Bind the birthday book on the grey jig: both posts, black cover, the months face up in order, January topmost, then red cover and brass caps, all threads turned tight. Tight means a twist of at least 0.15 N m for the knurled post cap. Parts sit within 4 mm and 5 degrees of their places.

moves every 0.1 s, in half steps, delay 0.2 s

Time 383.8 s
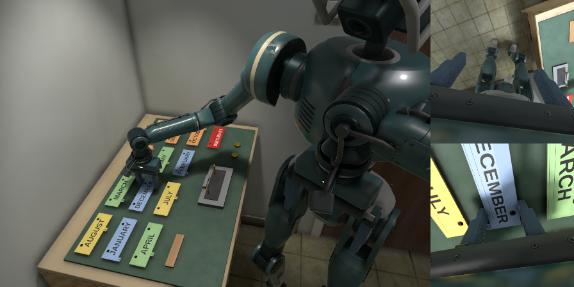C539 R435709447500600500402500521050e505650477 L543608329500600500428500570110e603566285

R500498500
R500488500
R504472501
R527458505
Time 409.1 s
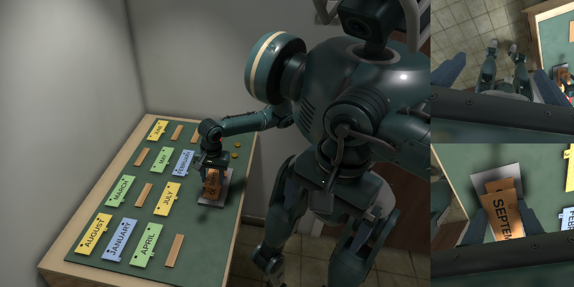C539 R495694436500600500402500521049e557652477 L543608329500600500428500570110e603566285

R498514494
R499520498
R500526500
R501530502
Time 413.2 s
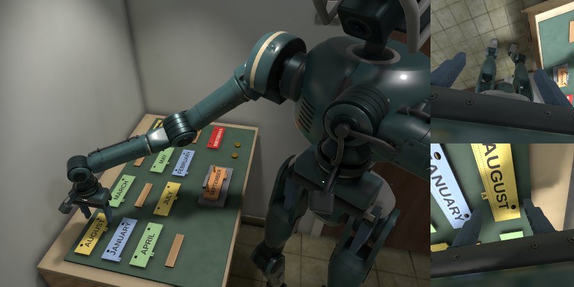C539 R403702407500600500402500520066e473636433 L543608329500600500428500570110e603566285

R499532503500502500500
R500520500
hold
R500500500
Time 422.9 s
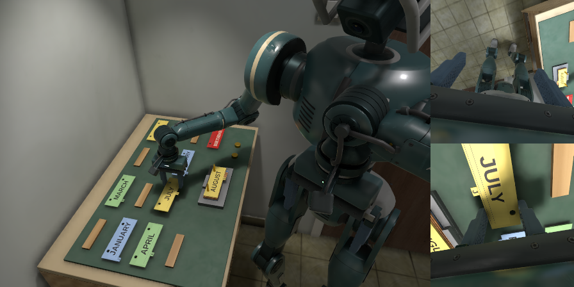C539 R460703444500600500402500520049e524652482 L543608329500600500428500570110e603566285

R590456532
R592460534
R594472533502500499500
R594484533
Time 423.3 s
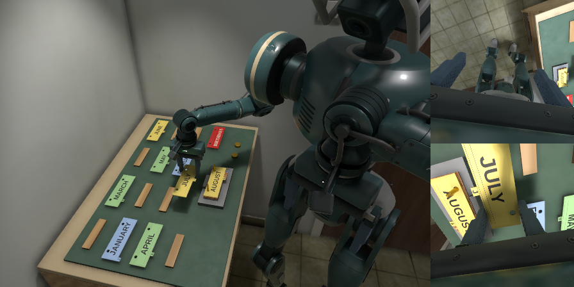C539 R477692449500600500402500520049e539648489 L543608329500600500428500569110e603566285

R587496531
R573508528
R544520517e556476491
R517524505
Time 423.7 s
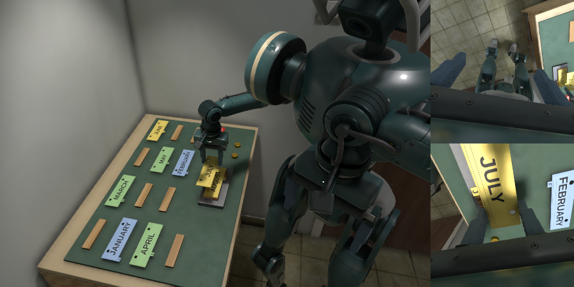C539 R496690456500600500402500520049e560638493 L543608329500600500428500569110e603566285

R502516499
R500506500
hold
hold
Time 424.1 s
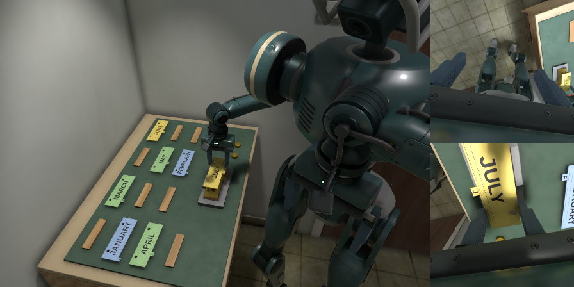C539 R500694457500600500402500520049e568635492 L543608329500600500428500570110e603566285

R499502496
R496506495500498500500
R496512495
R499518498
R502522499
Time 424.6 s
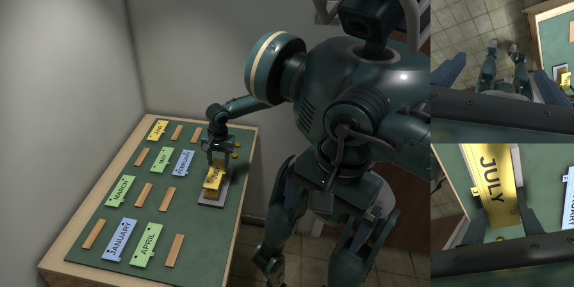C539 R500694457500600500402500519049e567635491 L543608329500600500428500570110e603566285

R500526500
R500528500
R500528500
R500518500
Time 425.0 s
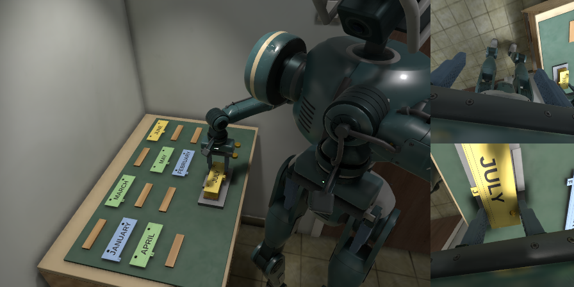C539 R500699457500600500402500519049e567636491 L543608329500600500428500570110e603566285

hold
hold
hold
hold
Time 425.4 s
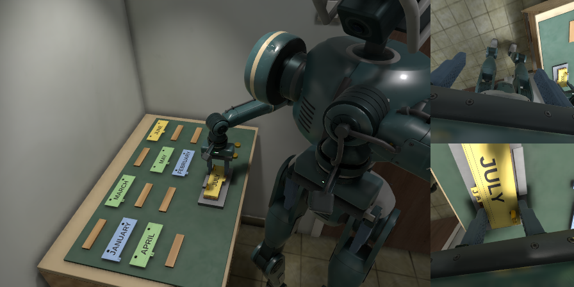C539 R500703457500600500402500519049e567637490 L543608329500600500428500569110e603566285

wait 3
R500498500500500500517
R500496500
R500488500
R498474501
R489456510
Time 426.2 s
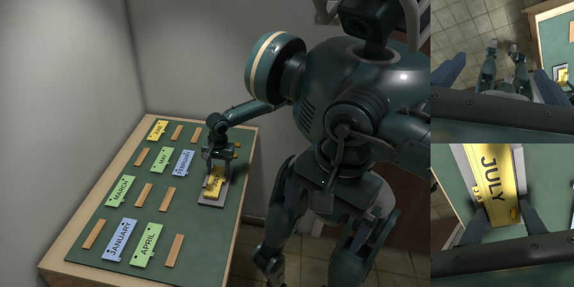C539 R500702457500600500402500519059e567637490 L543608329500600500428500570110e603566285

R476444521
R453460542e467498520
R432486562
R423504571
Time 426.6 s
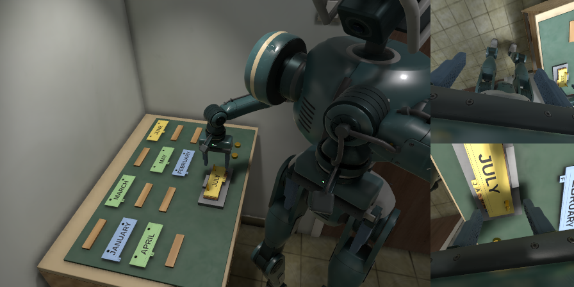C539 R497694459500600500402500519066e565635493 L543608329500600500428500570110e603566285

R421510572
R421512572
R421514570501502502500
R423514571e439504508
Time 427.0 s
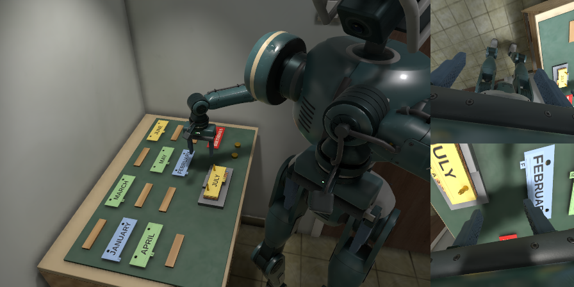C539 R482693473501600500402501519066e553635498 L543608329500600500428500570110e603566285

R423514571e436504505
R423514571
R422514569
R422516569
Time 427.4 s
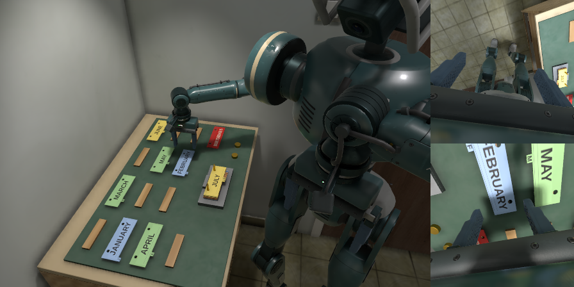C539 R465696488501600500402501520066e539636500 L543608329500600500428500570110e603566285

R422516569
R425516571
R424516569
R429516563
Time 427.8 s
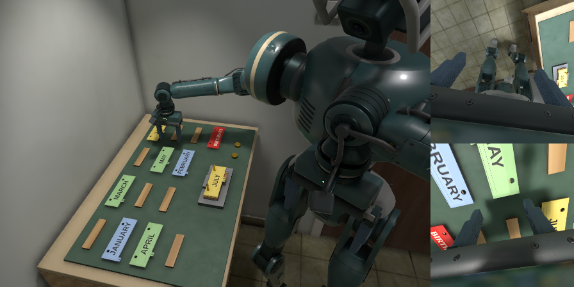C539 R447699503500600500402501520066e523634500 L543608329500600500428500570110e603566285

R438516553
R456512539
R473506526
R489502512
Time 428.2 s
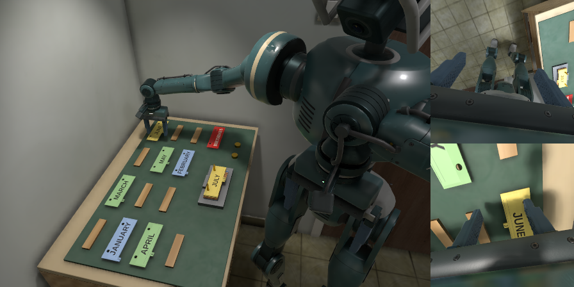C539 R432702516500600499402500520066e503630496 L543608329500600500428500570110e603566285

R497500503
hold
hold
hold
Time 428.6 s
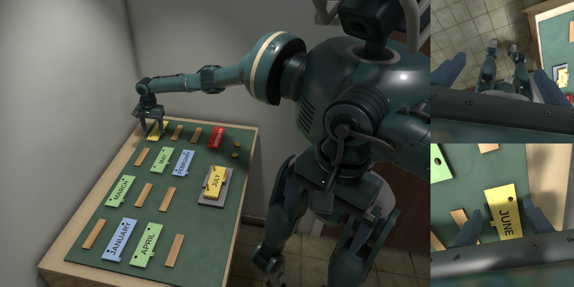C539 R428702520500600500402500520066e496628493 L543608329500600500428500570110e603566285

R501520502
R501536502500500500493
R500534500
R499522498
R500512500
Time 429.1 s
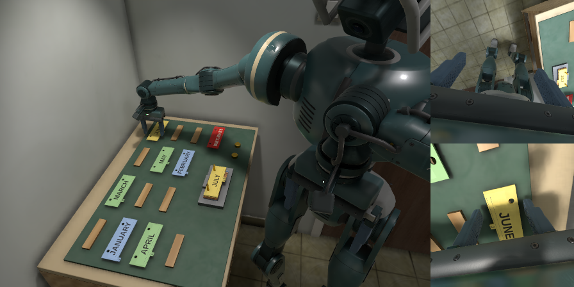C539 R428706520500600500402500520064e495629491 L543608329500600500428500570110e603566285

R500504500
hold
R500500500500500500486
hold
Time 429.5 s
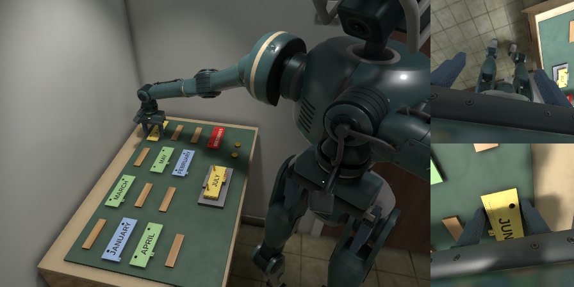C539 R428709521500600500402500520059e493630489 L543608329500600500428500570110e603566285

hold
hold
R499500498500500500493
hold
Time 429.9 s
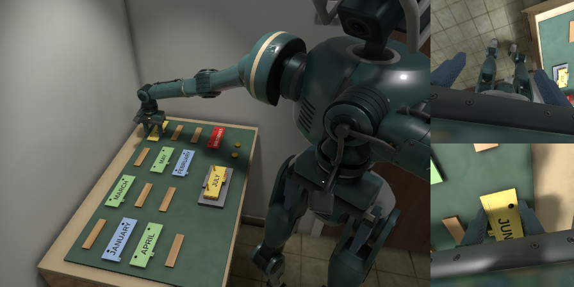C539 R428709521500600500402500520050e493630489 L543608329500600500428500570110e603566285

R500498500
R501488502
R502476499
R512462485
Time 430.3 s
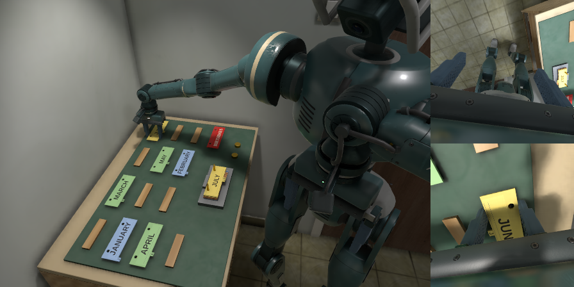C539 R428709520500600500402500520049e493630489 L543608329500600500428500570110e603566285

R527454467
R545462446
R558474429
R565482418
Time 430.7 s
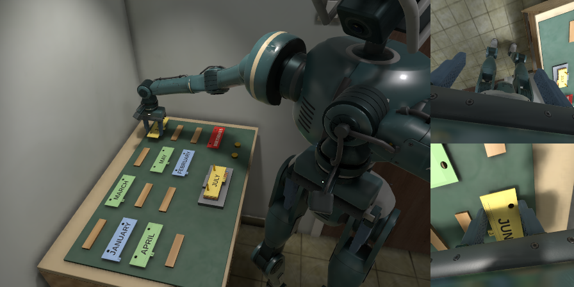C539 R431702517500600501402500520049e502629496 L543608329500600500428500570110e603566285

R564484416497502499500
R564486416
R565486414
R565488412
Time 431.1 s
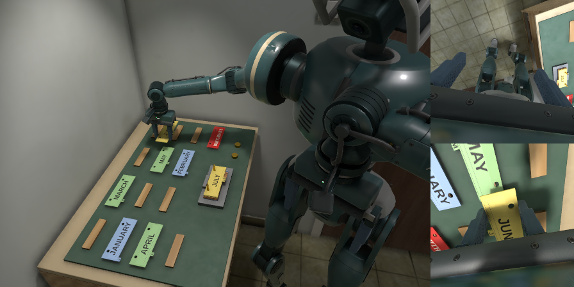C539 R445697500500600501402500520049e520633500 L543608329500600500428500569110e603566285

R565488414
R565488414
R565488412
R563486414
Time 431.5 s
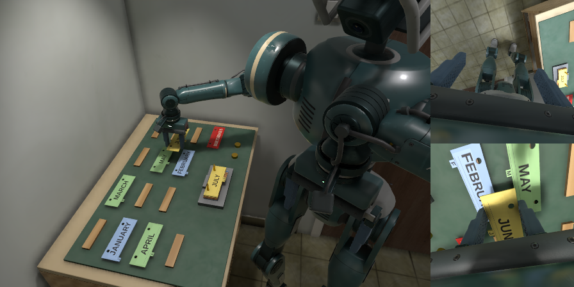C539 R459694482500600501402500521049e533636500 L543608329500600500428500570110e603566285

R563486414e535516484
R565488414
R565488412
R565490414
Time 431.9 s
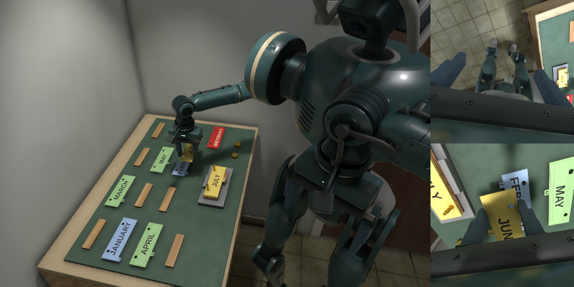C539 R473691464500600500402500521049e541638498 L543608329500600500428500570110e603566285

R566494416
R560502422
R550508432
R532518457499498498500
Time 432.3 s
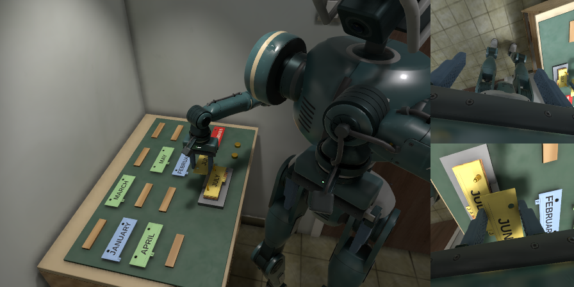C539 R488689446499600500402499521049e546642494 L543608329500600500428500570110e603566285

R513524483
R504518499
hold
hold
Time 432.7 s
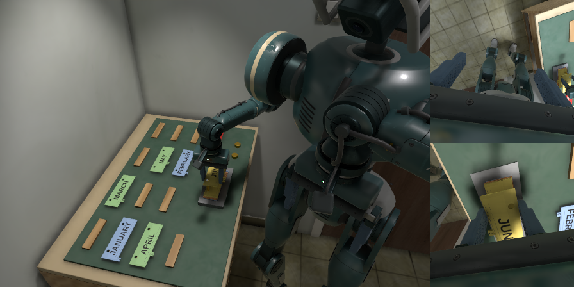C539 R495693436500600500402500520049e547645491 L543608329500600500428500570110e603566285

hold
R499504496500502500500
R497508492
R498512494500502500500
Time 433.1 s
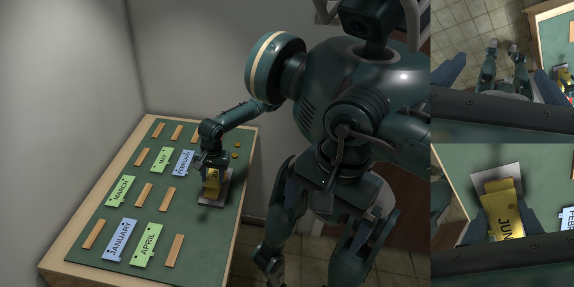C539 R495694437500600500402500520049e547644491 L543608329500600500428500570110e603566285

R499516498
R500520500
R501522502e508504493
R500526500
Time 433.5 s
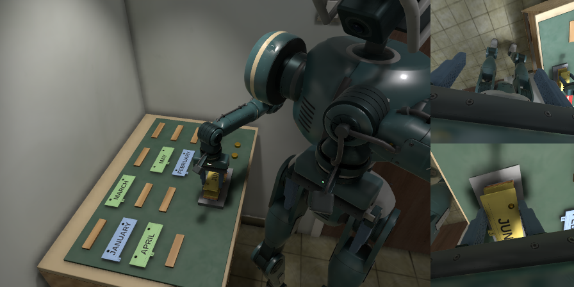C539 R495697436500600500402500522049e547645490 L543608329500600500428500570110e603566285

R500526500
R500516500
hold
hold
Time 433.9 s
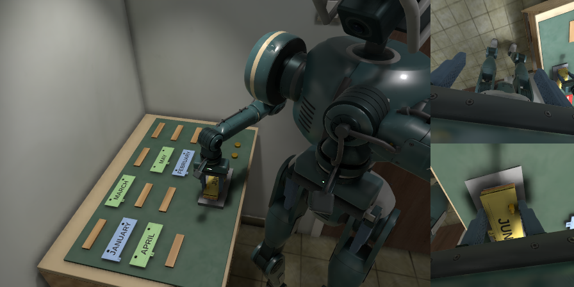C539 R495702436500600500402500522049e549646489 L543608329500600500428500569110e603566285

hold
R500500500500500500517
R500498500
R500486500
R497472503
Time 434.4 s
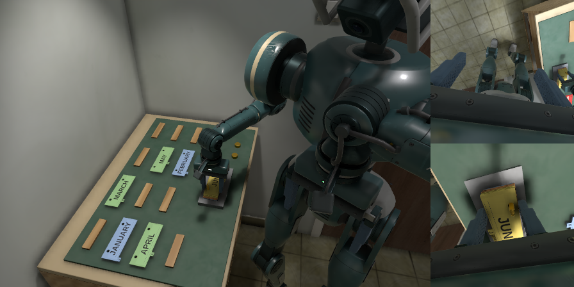C539 R495702436500600500402500522055e549646489 L543608329500600500428500570110e603566285

R488456515
R476448528
R455468554
R439498574e484482520
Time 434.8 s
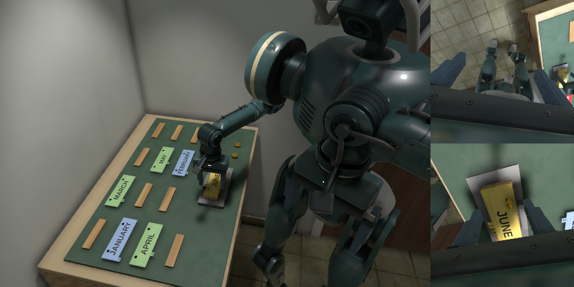C539 R494696437500600500402500522066e548645490 L543608329500600500428500570110e603566285

R430514584e483484519
R430516584e479486518
R430516584
R430518584
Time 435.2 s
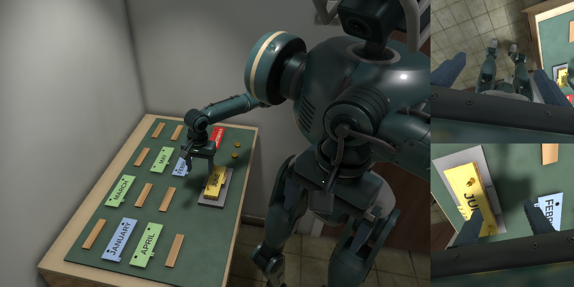C539 R482694451500600500402500521066e544642495 L543608329500600500428500570110e603566285

R430518584
R431518583
R431518583501498502500
R431516583
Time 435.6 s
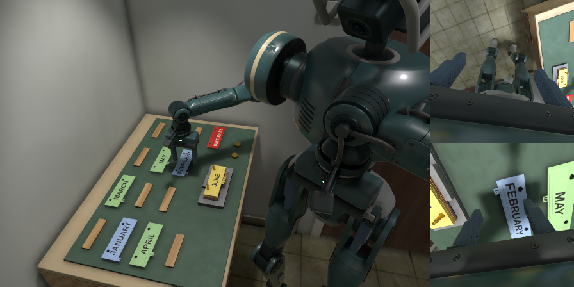C539 R467697468501600500402501521066e536639498 L543608329500600500428500570110e603566285

R436516577
R443514568
R459510548
R476506529
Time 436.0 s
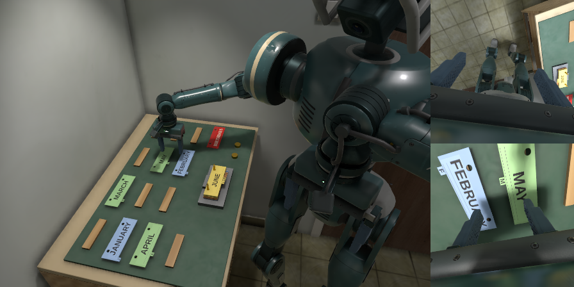C539 R452701486501600499402501520066e526636499 L543608329500600500428500570110e603566285

R490504514
hold
hold
R501520496
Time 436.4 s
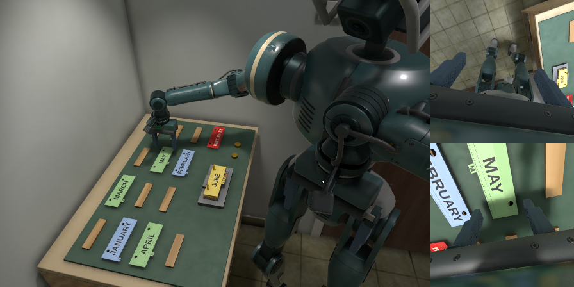C539 R445702493500600500402500520066e520635499 L543608329500600500428500569110e603566285

R502538495500500500493
R501536497
R501524497
hold
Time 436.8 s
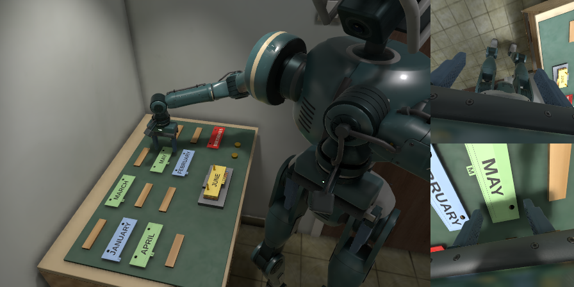C539 R446706493500600500402500520065e520636498 L543608329500600500428500570110e603566285

hold
R500500500
R500502500500500500486
hold
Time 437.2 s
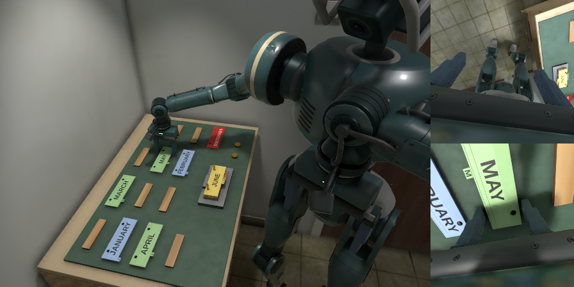C539 R446709493500600500402500520059e520637497 L543608329500600500428500570110e603566285

hold
hold
R500500500500500500493
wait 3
R500492500
R498480501
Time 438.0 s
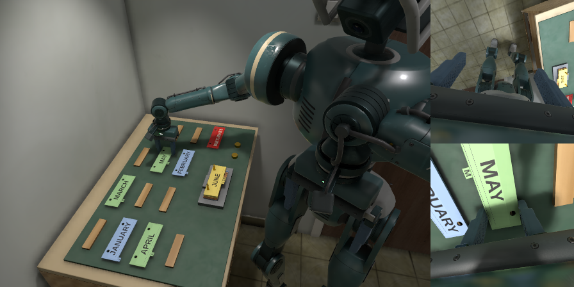C539 R446710493500600500402500520049e519637497 L543608329500600500428500570110e603566285

R511464494
R533450480
R557450463e559498511
R576460450
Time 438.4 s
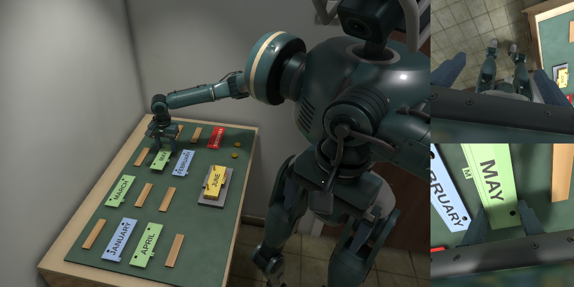C539 R447704492500600500402500520049e521636498 L543608329500600500428500570110e603566285

R586468443
R590470441
R589472439
R591472439
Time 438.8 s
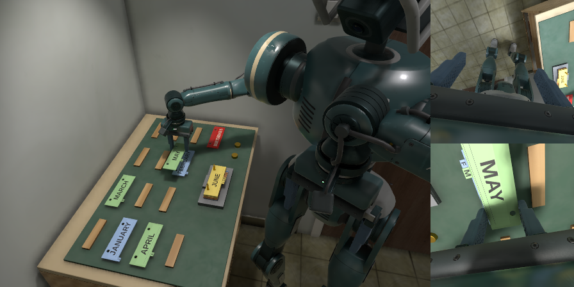C539 R464696481500600500402500520049e536636500 L543608329500600500428500569110e603566285

R593476438e573498485
R593482440e581514465
R590492441e579514460
R582502444e569500468
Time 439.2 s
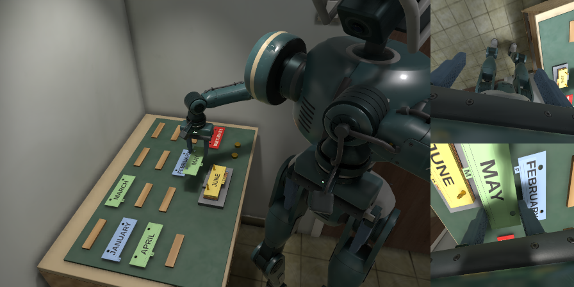C539 R484690468500600500402500520049e552634499 L543608329500600500428500570110e603566285

R562514459e550492478
R533522478e526498484
R512522492
hold
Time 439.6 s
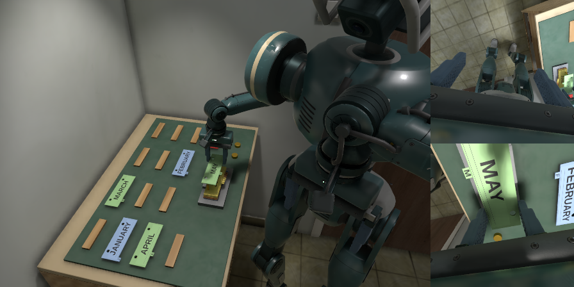C539 R499691458500600500402500520049e567635492 L543608329500600500428500570110e603566285

hold
hold
R499504496500498500500
R495508493
R496512495
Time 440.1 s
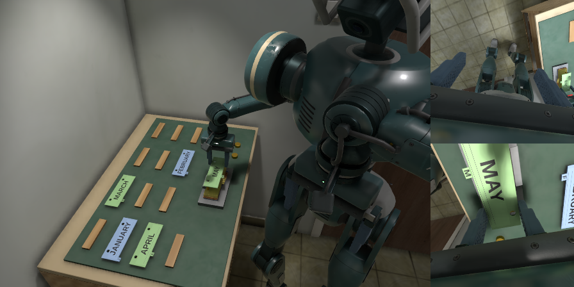C539 R500693457500600499402500520049e568635491 L543608329500600500428500570110e603566285

R499516498
R500518500
R500520500
R500522500
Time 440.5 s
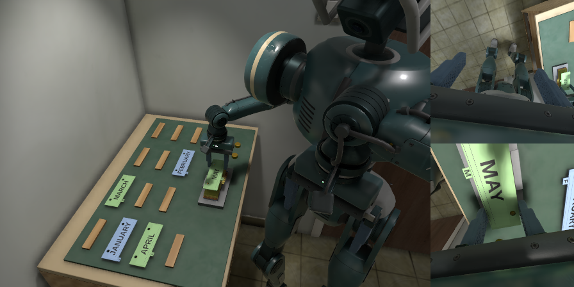C539 R499696456500600499402500519049e567637490 L543608329500600500428500570110e603566285

R502524499
R502516499
hold
hold
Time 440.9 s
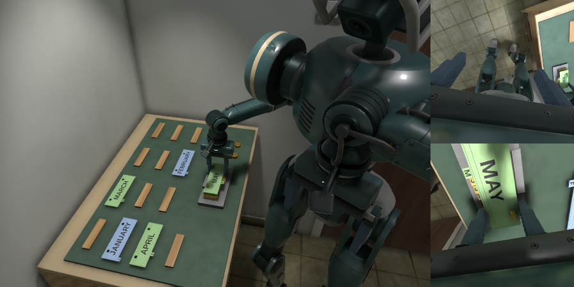C539 R500701456500600499402500519049e567637490 L543608329500600500428500570110e603566285

hold
R501500502500500500517
R500496500
R500486500
R497472497
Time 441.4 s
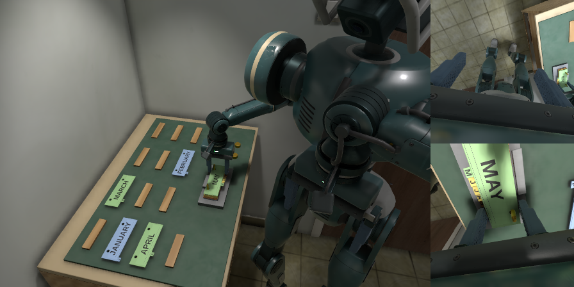C539 R500701457500600499402500519056e568637489 L543608329500600500428500570110e603566285

R483458483
R466454463
R445470441e418556484
R431490422e395570467
